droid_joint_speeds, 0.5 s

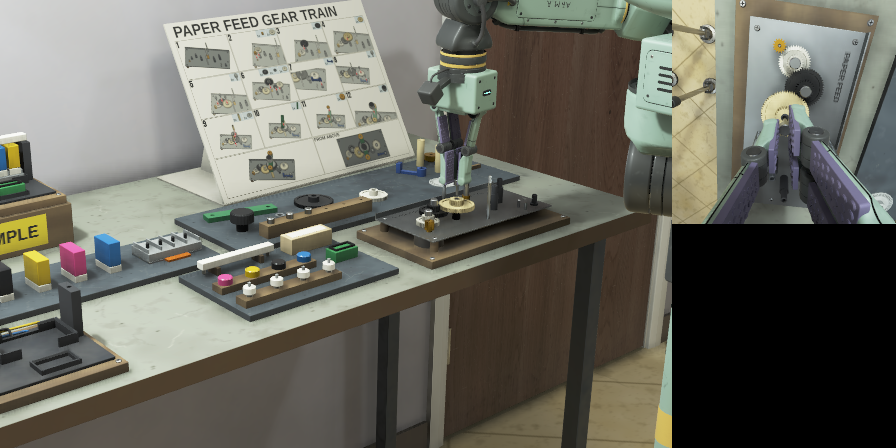R joints 63 108 -66 130 -61 96 -25, 546 43 102, -1 0 -100, 99 12 -1, 8. Torso joints 552. Base. Camera -505 1156 570, 72 -61 -34, -64 -77 1

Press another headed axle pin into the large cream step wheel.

[0.00, -0.02, -0.04, 0.03, -0.04, -0.03, 0.01, 1.00, 0.000, 0.000, 0.000, 0.000]
